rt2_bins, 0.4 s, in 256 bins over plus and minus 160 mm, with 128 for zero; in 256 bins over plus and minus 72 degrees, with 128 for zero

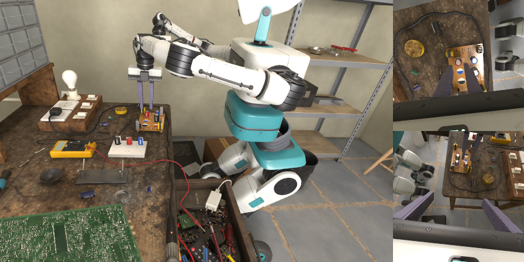R 454 -315 167, 2 62 -79, 100 -3 0, 128. L 484 -70 69, 0 0 -100, -100 2 0, 28. Base. Camera 384 824 486, -12 -85 -51, -99 9 9

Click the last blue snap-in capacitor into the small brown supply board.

0 128 128 128 128 128 128 0 128 198 138 128 128 128 198 128 128 128
